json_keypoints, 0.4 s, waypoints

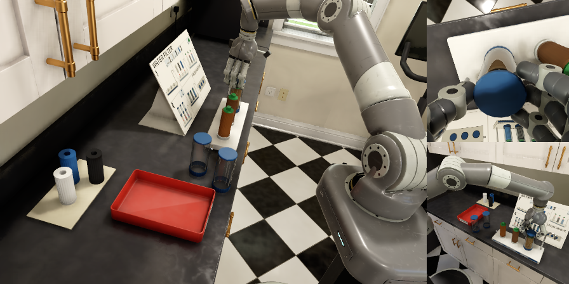R 291 -686 1085, 0 0 -100, 47 88 0, 53, tips 0 -37 176, 30 29 177, 0 39 179, -30 28 176. Camera 518 470 1640, -12 -79 -60, -99 4 14
{"arm": {"points": [291.2, -686.1, 1204.9, 273.8, -718.6, 1085.0, 308.3, -654.2, 1084.8], "thumb": [0.0, -36.9, 175.7], "index": [30.3, 29.1, 176.8], "middle": [0.0, 39.4, 178.7], "ring": [-30.3, 27.5, 176.3]}}

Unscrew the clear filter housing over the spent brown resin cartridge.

{"arm": {"points": [292.9, -684.2, 1204.9, 288.1, -723.8, 1085.1, 297.8, -645.4, 1084.8], "thumb": [0.0, -40.8, 175.9], "index": [30.3, 32.2, 176.9], "middle": [0.0, 43.0, 178.8], "ring": [-30.3, 30.5, 176.3]}}
